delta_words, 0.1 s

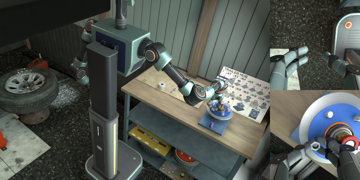R 626 1044 1166, 9 100 1, 98 -9 15, 9, tips 0 -15 144, 12 12 147, -12 10 147. L -283 1369 1472, -11 99 6, 73 12 -67, 30, tips 0 24 145, 12 -23 147, -12 -23 147. Base. Camera 2028, 4 62 79, 100 -6 0

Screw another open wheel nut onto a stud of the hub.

R left 1 away 1 tipnear 1 cw 29 close 9t500508497i500490496m500492497 L right 0 tipaway 0 open 1t500500500i500500500m500500500 B500500500
